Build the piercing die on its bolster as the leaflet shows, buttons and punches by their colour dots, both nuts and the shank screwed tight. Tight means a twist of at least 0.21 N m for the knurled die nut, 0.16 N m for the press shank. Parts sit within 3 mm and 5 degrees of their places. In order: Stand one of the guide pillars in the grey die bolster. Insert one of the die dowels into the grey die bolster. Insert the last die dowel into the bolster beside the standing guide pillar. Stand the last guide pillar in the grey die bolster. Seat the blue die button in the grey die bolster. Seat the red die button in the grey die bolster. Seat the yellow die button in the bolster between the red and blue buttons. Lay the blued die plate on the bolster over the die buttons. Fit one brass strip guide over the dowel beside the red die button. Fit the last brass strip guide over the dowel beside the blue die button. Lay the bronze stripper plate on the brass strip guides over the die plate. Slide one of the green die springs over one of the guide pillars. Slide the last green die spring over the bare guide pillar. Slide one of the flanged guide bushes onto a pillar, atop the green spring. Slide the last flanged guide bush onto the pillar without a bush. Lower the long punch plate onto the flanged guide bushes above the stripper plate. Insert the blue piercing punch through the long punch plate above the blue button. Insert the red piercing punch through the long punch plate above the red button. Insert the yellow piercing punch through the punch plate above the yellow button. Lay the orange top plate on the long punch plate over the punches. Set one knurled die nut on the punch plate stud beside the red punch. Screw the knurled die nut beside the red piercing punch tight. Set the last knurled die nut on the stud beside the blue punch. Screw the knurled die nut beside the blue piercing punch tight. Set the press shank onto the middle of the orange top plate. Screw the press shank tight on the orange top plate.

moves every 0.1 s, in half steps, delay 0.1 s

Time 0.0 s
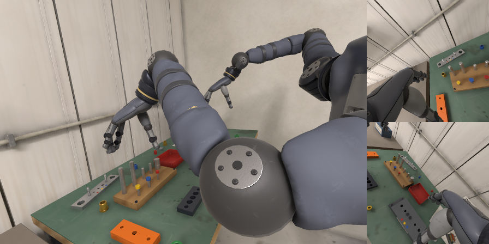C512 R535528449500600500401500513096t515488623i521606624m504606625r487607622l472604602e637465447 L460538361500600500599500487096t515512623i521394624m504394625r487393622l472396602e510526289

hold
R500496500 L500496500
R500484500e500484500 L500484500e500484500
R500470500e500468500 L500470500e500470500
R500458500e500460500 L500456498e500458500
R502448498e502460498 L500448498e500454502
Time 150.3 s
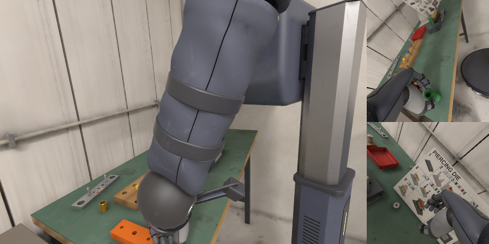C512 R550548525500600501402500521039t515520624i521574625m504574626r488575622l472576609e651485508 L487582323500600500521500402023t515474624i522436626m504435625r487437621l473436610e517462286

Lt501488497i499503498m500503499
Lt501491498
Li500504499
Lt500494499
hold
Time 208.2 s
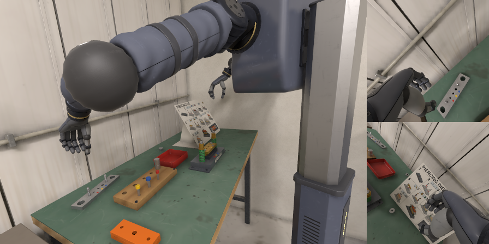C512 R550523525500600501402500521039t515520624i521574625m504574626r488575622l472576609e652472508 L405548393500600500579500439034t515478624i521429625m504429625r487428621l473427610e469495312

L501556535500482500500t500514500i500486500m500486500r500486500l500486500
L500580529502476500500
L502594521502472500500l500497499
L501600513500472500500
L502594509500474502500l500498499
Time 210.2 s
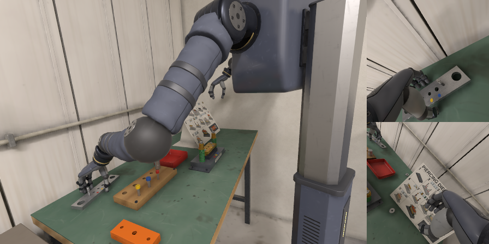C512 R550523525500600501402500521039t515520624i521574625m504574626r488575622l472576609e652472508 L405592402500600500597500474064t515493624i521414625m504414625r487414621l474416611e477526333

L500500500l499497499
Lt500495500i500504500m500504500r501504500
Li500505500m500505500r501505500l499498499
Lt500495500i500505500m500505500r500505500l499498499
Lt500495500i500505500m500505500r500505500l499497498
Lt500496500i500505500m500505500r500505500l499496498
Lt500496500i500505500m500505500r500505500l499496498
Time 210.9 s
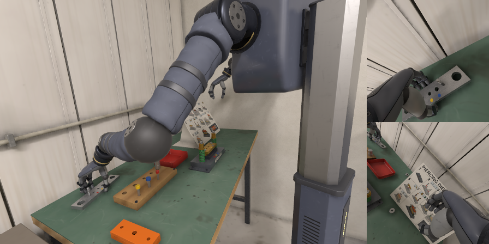C512 R550523525500600501402500521039t515520624i521574625m504574626r488575622l472576609e652472508 L405593402500600500597501474052t515487624i521420625m504420625r487419621l474418611e477526333

Lt500496500i500505500m500505500r500505500l499492498
Lt500496500i500502500m500501500r500505500
Lt501490499i500505499m500503499r500501500
Lt502479496i499510498m500505498r500502500l500498499
Lt503469492i499515497m500508498r500504499l500501500
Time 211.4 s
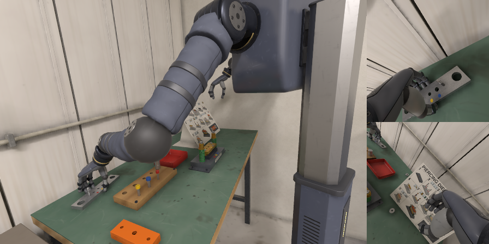C512 R550523525500600501402500521039t515520624i521574625m504574626r488575622l472576609e652472508 L405593402500600500597500474044t515483624i521425625m504424625r488424622l473410609e477526333

Lt502471492m500508498
Lt502470492i500517497m500510498l500502501
Ll500502501
hold
L500496500l500499500
L500482500
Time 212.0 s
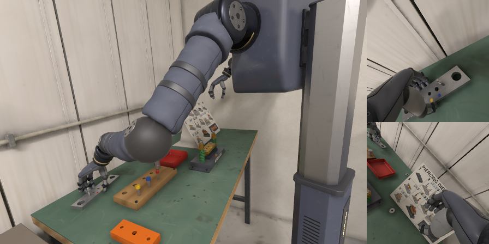C512 R550523525500600501402500521039t515520624i521574625m504574626r488575622l472576609e652472508 L405593402500600500596501474042t515482624i521425626m504424625r487424621l473413610e477526333

L502462500
L507432506500502500500
L519410508500504500500
L538406516500504502500
L556412526500506500500
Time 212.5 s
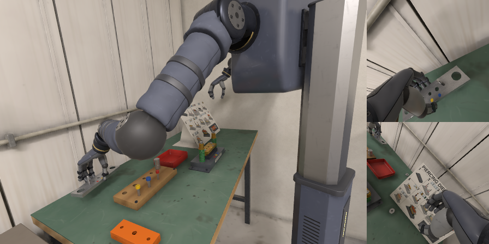C512 R549523525501600501402500521039t515520624i521574625m504574626r488575622l472576609e652472508 L408579403500600500596500472042t515482624i521425626m504425626r487425621l473412610e475522329

L573430534e498490489
L584446538500504500500e504502499
L593464542500506500500e511516508
L595472542500506500500e515524517
L597476545500506498500e515528524
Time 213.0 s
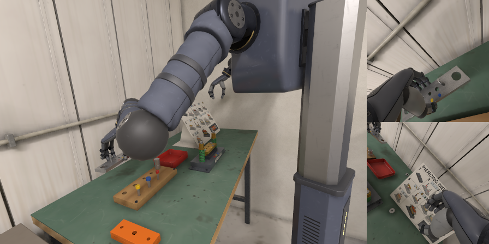C512 R550523525501600501402500521039t515520624i521574625m504574626r488575622l472576609e652472508 L426565412499600500595501468042t515482624i521425626m504425626r487425621l473412610e476521327

L597478545500506498500e516530530
L597480543500504500500e519534537
L597480543500504500500e522536543
L597480545500506500500e522538550
L597480543500506498500e523538554
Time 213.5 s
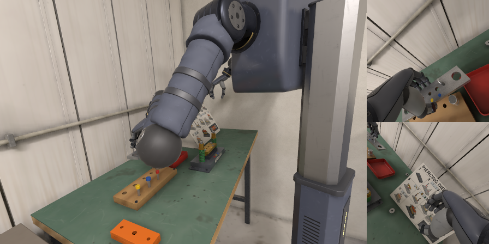C512 R550523525501600501402500521039t515520624i521574625m504574626r488575622l472576609e652471508 L455561425499600500593501464042t515482624i521425626m504425626r487425621l473412610e482530336

L595480542500506498500e527536559
L595478542e532534564
L597478543500504500500e535532569
L597480543500506500500e538530571
L597480543498506500500e540528574
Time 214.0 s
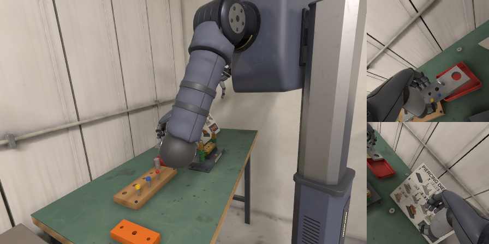C512 R550523525501600501402500521039t515520624i521574625m504574626r488575622l472576609e652471508 L481556438499600500591501459042t515482624i521425626m504425626r487425621l473412610e490540352

L595480542498506498500t500470492i499517496e548524573
L595482542500506498500e561522570
L595484542e574520565
L595488542500504500500e582516558
L592496540500506500500e581508543
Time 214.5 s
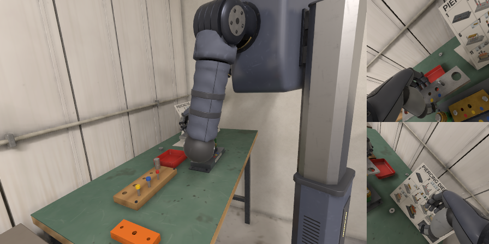C512 R550523525501600501402500521039t515520624i521574625m504574626r488575622l472576609e652471508 L507553450500600500590500455042t515482624i521425626m504425626r487425621l473412610e505546371

L575510532e571506523
L554522524500504498500
L532528511
L511524504
L502514500
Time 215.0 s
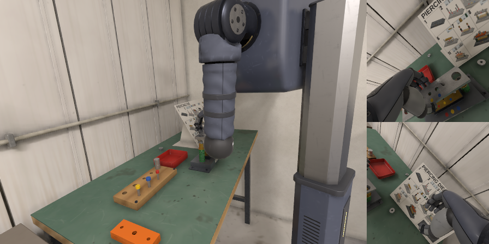C512 R550523525500600500402500521039t515520624i521574625m504574626r488575622l472576609e652471508 L522558457500600500588500452042t515482624i521425626m504425626r487425621l473412610e520547377

hold
hold
hold
L500494498
hold
hold
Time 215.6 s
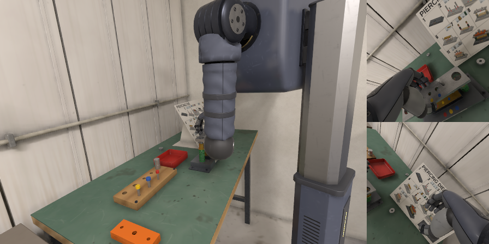C512 R550523525500600500402500521039t515520624i521574625m504574626r488575622l472576609e652471508 L522560457500600500588500452042t515482624i521425626m504425626r487425621l473412610e520548376

L500494498
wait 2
L500494500500502500500
L500494502500504500500
L498498502
L498502500
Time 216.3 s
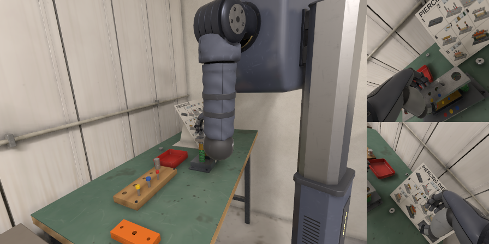C512 R550523525500600500402500521039t515520624i521574625m504574626r488575622l472576609e652471508 L522560457500600500587500451042t515482624i521425626m504425626r487425621l473412610e520548376

L500504498
L502502498
hold
L500496500
hold
hold
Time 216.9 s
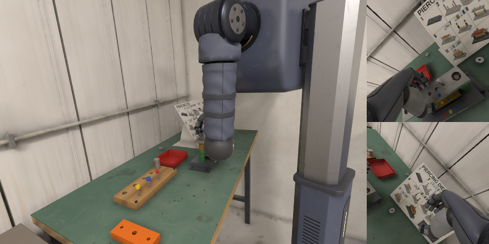C512 R550523525500600500402500521039t515520624i521574625m504574626r488575622l472576609e652471508 L522562457500600500587500451042t515482624i521425626m504425626r487425621l473412610e520548375

hold
L500498498
L500502498
L500506498
L500506498
L500506498
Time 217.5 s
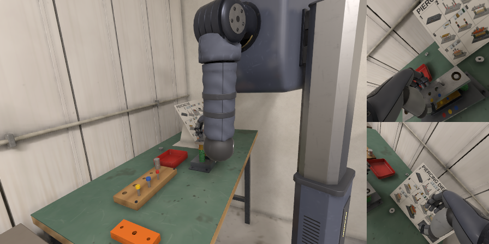C512 R550523525500600500402500521039t515520624i521574625m504574626r488575622l472576609e652471508 L522564457500600500587500451042t515482624i521425626m504425626r487425621l473412610e520548374

L500504500
L502504500t499470492m501510497
L502504498
L500504498
L500504498
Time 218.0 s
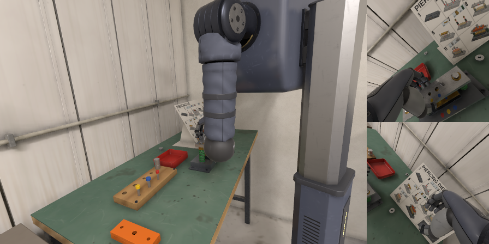C512 R550523525500600500402500521039t515520624i521574625m504574626r488575622l472576609e652471508 L522567457500600500587500451042t514482624i521425626m504425626r487425621l473412610e520548373

L500506498
L500504498
L500500500
hold
hold
hold
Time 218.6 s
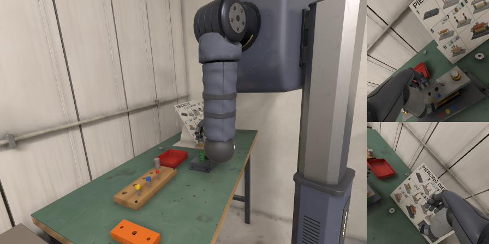C512 R550523525500600500402500521039t515520624i521574625m504574626r488575622l472576609e652471508 L522569457500600500587500451042t514482624i521425626m504425626r487425621l473412610e520548372

L500500498t500485497i500508498m500505498r500502500
Lt501500500i500500501m500501500r500501500l500499500
Lt500501500i500498500m500498500r500498500
Lt500502500i500497500m500497500r500497500l500497499
Lt499503500i500496500m500496500r500496500l500496499
L500500500t500507500i500493500m500493500r500492500l500493497
Lr500494500
L500500500t501504500l500497499
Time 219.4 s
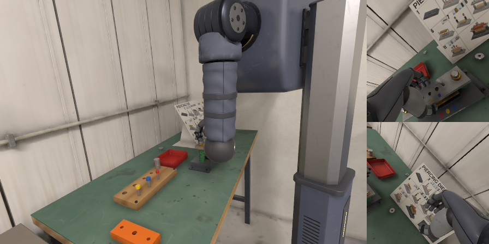C512 R550523525500600501402500521039t515520624i521574625m504574626r488575622l472576609e652471508 L522569457500600500587500451053t514487625i521419626m504419626r487419621l473408608e520548372

Lt501501500m500499500l499499500
Ll499501500
Lt500499500l500503501
Ll500505501
Ll500505501
hold
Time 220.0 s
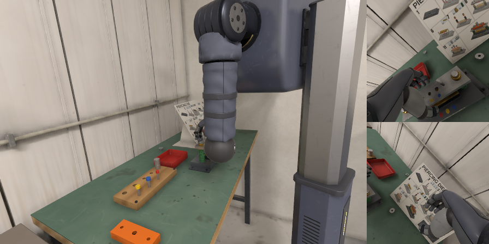C512 R550523525500600501402500521039t515520624i521574625m504574626r488575622l472576609e652471508 L522569457500600500587500451060t515490625i521416626m504416626r487416621l472410609e520548372

L500490500
L500474500
L498464500
L498464500500502500500e493498515
L498474500e491500512
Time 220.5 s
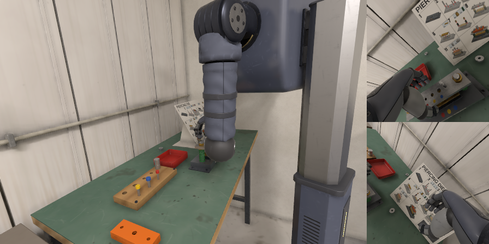C512 R550523525500600501402500521039t515520624i521574625m504574626r488575622l472576609e652471508 L522564457500600500587500451060t515490625i521416626m504416626r487416621l472413609e520548374

L498488498
hold
L500500500
hold
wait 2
L500500502
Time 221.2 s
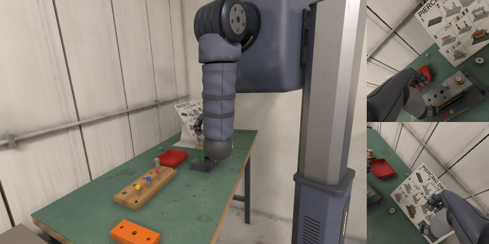C512 R550523525500600501402500521039t515520624i521574625m504574626r488575622l472576609e652472508 L522561457500600500587500450060t515490625i521416626m504416626r487416621l472413609e519548375

hold
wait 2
Lt500501500i500499500m500501499
Lt500505501i499494501m500512496r500506499l500502500
Lt500513500i497486500m501530480r501526489l503518500
Lt500518499i495482498m502536462r502543465l506540486
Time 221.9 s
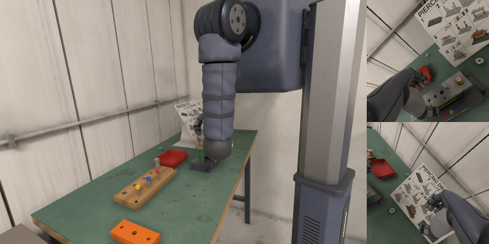C512 R550523525500600501402500521039t515520624i521574625m504574626r488575622l472576609e652472508 L522561457500600500587500450061t515493625i520412626m504423623r487420621l472415609e519548376

Lt500516498i495486497m502526459r502535451l507545462
Li497492498l503527453
hold
Lm500501494l500499488
Lr501500498l501500498
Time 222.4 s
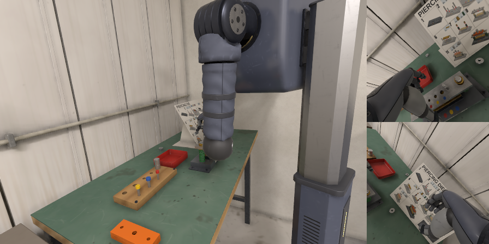C512 R550523525500600501402500521039t515520624i521574625m504574626r488575622l472576609e652472508 L522561457500600500587500450071t515511623i515394624m506456579r490460570l478462562e519548376

L488496498500502500500t500493501i500508502r500499496l501499498
L470488496500504500500t500489501i500512502
L446486493500508500500t500486501i500512501m500500499
L422488492500510500500t500488500i500512500r500500499
L406492489500512500500t500489500i500511500
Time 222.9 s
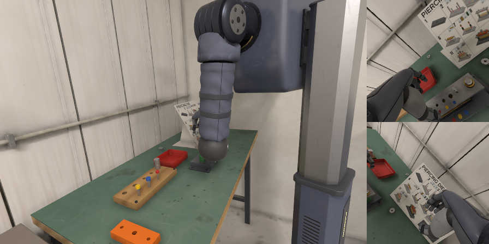C512 R550523525500600501402500521039t515520624i521574625m504574626r488575622l472576609e652472508 L514559456500600500584500446052t515499625i515407626m506457575r490459567l479461560e515548374

L399496487500514500500t500487500i500512500e428488464
L396498480502514500500t500487500i500511500e423484455
L398500471502512502500t500489500i500511500e430480445
L405500456500512502500t500491500i500505500e437474430
L414500441500512500500t500499500i500506500
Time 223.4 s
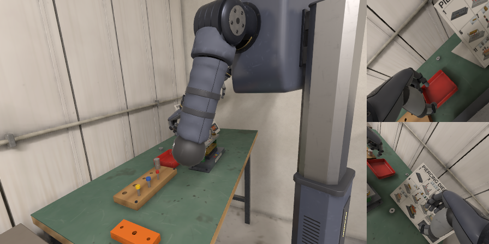C512 R550523525500600500402500521039t515520624i521574625m504574626r488575622l472576609e652472508 L486558450500600500577500436025t515481625i515425626m506457574r490460566l479461560e497544363

L425500427500514500500t501498500
L436500417500514500500t500498499i500506499
L446500407500512500500t501487497i501514497m500500498r500500497l500500498
L457500403500512500500t500499500i499500500m500499500r500500499l500501500
L464502400500512500500i500496501m500500501r500500501
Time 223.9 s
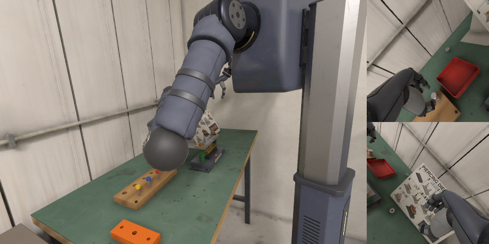C512 R550523525500600500402500521039t515520624i521574625m504574626r488575622l472576609e652471508 L469558431500600500569500428016t515475624i515433625m506457574r490460566l479461559e485532335

L468504399500512500500i499493501r500500501l500500501
L470512400500514500500r500500501
L473524404500514500500
L476540417500512500500
L481554437500510500500
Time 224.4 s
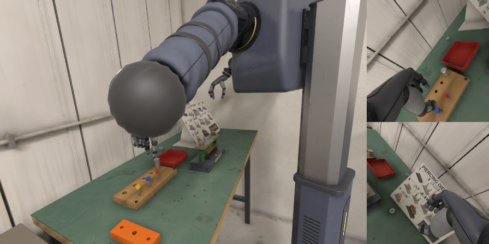C512 R550523525500600500402500521039t515520624i521574625m504574626r488575622l472576609e652471508 L460562401500600500559500419019t515477624i515430625m506457575r490460566l479461560e485504304

L488558459500508502500
L494554480500508502500
L497538493
L498516498
hold
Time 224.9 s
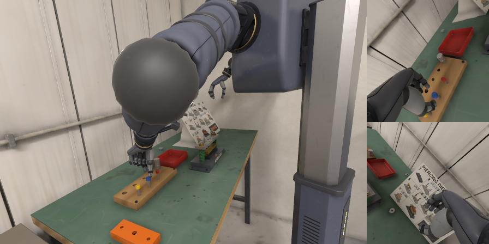C512 R550523525500600501402500521039t515520624i521574625m504574626r488575622l472576609e652471508 L458574394499600500553501415019t515477624i515430625m506457575r490460566l479461560e489499299

hold
hold
L500512502
L499524504498500498500
L500526502
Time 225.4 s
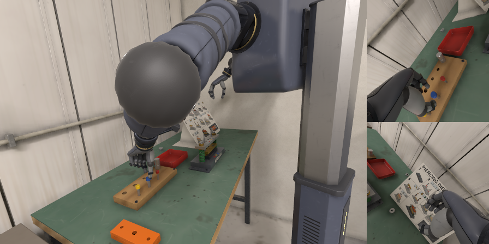C512 R550523525500600501402500521039t515520624i521574625m504574626r488575622l472576609e652471508 L458575394499600500553501415019t515477624i515430625m506457575r490460566l479461560e489500300

L500520500
L502512500
hold
hold
hold
Lt500494500i500504500
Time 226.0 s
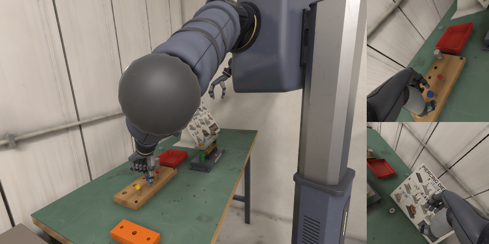C512 R550523525500600501402500521039t515520624i521574625m504574626r488575622l472576609e652471508 L458580394500600500553500415019t515477624i515430625m506457575r490460566l479461560e489503301

hold
Li500504500
Lt500496500i500504500
Lt500496500i500504500
Lt500496500i500504500
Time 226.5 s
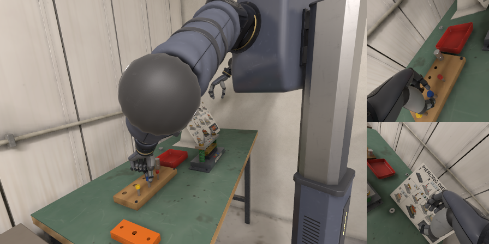C512 R550523525500600501402500521039t515520624i521574625m504574626r488575622l472576609e652471508 L458580394500600500553500415011t515471624i515434625m506457574r490460566l479461560e489503301

Lt500496500i500505500
Lt500496500i501505500
Lt500498499i500502499
Lt500491497i501508497m500500498r500500498l500500498
Lt501485495i502514495m500500497r500500497l501500497
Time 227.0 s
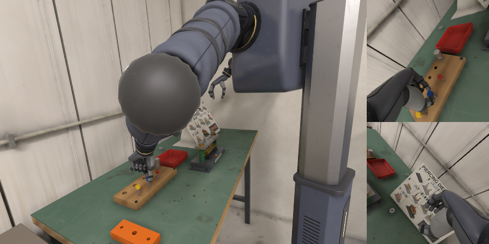C512 R550523525500600501402500521039t515520624i521574625m504574626r488575622l472576609e652471508 L458580394500600500553500415006t515468625i515438625m506457574r490460566l479461560e489503301

Lt502483494i503516494
Lm500500497r500500497l501499497
Lm500500497r500500497
Li502515495m500500497l500500498
Lm500500497r500500497l500500498
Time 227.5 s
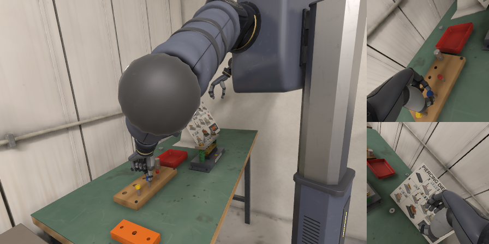C512 R550523525500600501402500521039t515520624i521574625m504574626r488575622l472576609e652471508 L458580394500600500553500415003t515466624i516439625m506457570r490460561l479460555e489503301

hold
L500490500m500500497r500499497l500499498
L500470500e487476493
L500448500t502485495m500500497r500499498l500499498
L501428504
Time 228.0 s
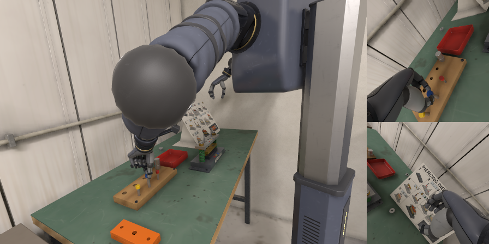C512 R550523525500600501402500521039t515520624i521574625m504574626r488575622l472576609e652471508 L458575394500600500553500415003t515466624i516439625m507456566r490459558l478459553e488500300

L504418519
L506414540m500499498r500499499l500499499
L508424559
L508448569e426498550
L508466571i503516494r499499499e416490560
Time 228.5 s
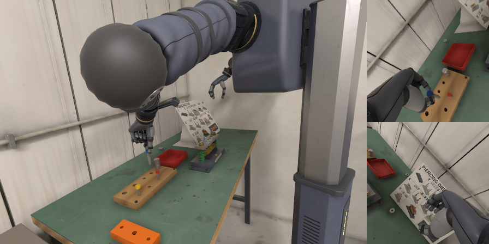C512 R550523525500600501402500521039t515520624i521574625m504574626r488575622l472576609e652471508 L459556402500600500553500415004t516466624i516439625m507456563r490458556l478458551e480494302

L507476567e434506562
L507484563e472550557
L510488561e500588559
L512490570e509602573
L512490588e504600599
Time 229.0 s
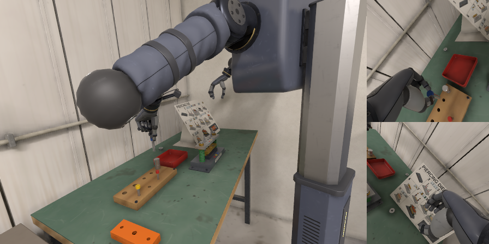C512 R550523525500600501402500521039t515520624i521574625m504574626r488575622l472576609e652471508 L461550422500600499553499415004t516466624i516439625m507455563r490458556l478458551e467504319

L513488605
L516486610
L522484609
L532484603
L546482593e509524614
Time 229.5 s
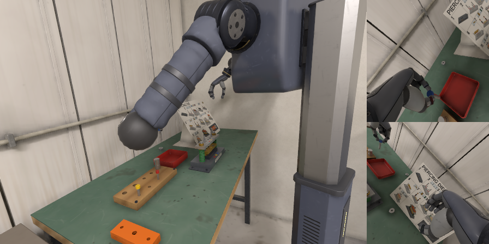C512 R550523525501600501402500521039t515520624i521574625m504574626r488575622l472576609e652471508 L466547450501600499553499415004t516466624i516439625m507455563r490458556l478458551e467525351

L565482579e513514603
L581482560
L596482538502500500500
L603480515
L607482498
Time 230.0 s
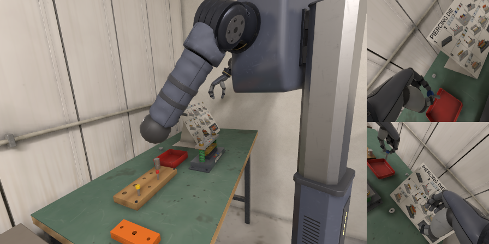C512 R550523525500600501402500521039t515520624i521574625m504574626r488575622l472576609e652471508 L487542467500600500553500415004t516466624i516439625m507455563r490458556l478458551e473531378

L607486486
L606490481
L604496481
L600510480e551516529
L585526483
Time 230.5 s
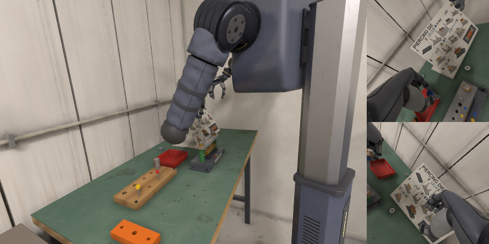C512 R550523525500600501402500521039t515520624i521574625m504574626r488575622l472576609e652471508 L516540464500600500553500415004t516466624i516439625m507455563r490458556l478458551e487537389

L553546491500500500500
L524556495
L505550497
L498534500
L500516500
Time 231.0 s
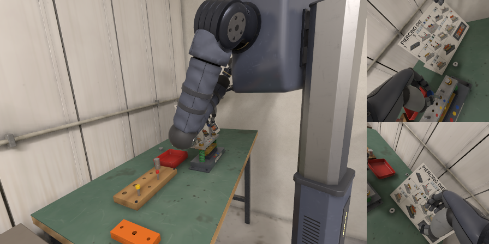C512 R550523525500600501402500521039t515520624i521574625m504574626r488575622l472576609e652472508 L526552462500600500553500415004t516466624i516439625m507455563r490458556l478458551e493541386

hold
hold
hold
L498502502502500502500
L497504504501500506500
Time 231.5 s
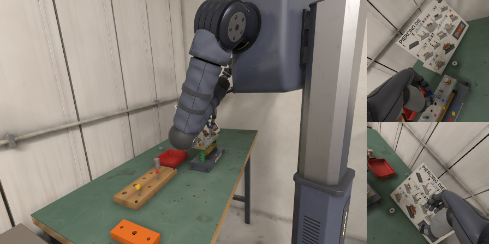C512 R550523525500600501402500521039t515520624i521574625m504574626r488575622l472576609e652472508 L526553462500600500553500415004t516466624i516439625m507455563r490458556l478458551e493541385

L498506502
L500508500
L500510498
L500508498t503485495r500499500
hold
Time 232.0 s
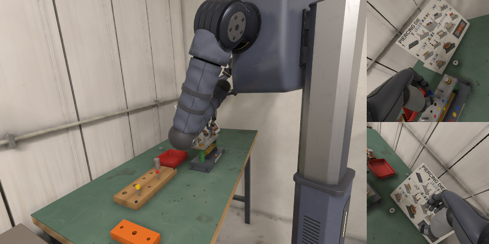C512 R550523525500600501402500521039t515520624i521574625m504574626r488575622l472576609e652472508 L525555462497600500553502415004t516466624i516439625m507455563r490458556l478458551e493541384

hold
hold
L500502500
L500506500
L500510500
